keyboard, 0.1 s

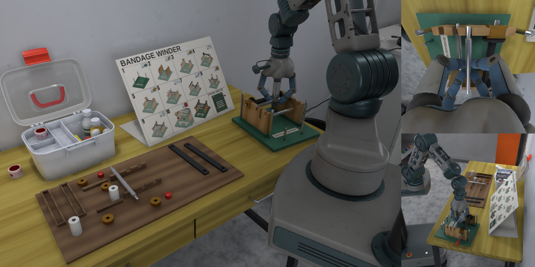R 265 510 1066, 4 100 3, 26 -4 97, 18, tips 0 -18 156, 19 0 156, 0 19 156, -18 0 156. Base. Camera 624, 0 52 85, 100 0 0

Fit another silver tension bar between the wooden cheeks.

> a1 f1 x15
